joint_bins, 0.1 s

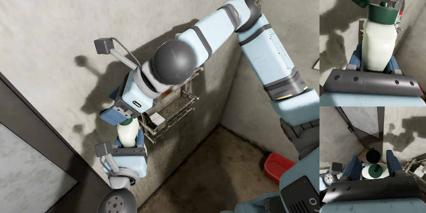R joints -33 140 60 108 83 -62 -112, 618 -221 1641, 81 1 -59, 1 -100 0, 58. L joints 97 10 -90 83 -2 16 -82, 601 -216 1526, 1 -100 0, -100 -1 0, 43. Torso joints 545. Camera 486 16 1867, 8 -72 -69, -100 -3 -8

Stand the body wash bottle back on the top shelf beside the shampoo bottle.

127 124 127 138 106 131 142 158 128 128 128 127 128 128 128 91 128
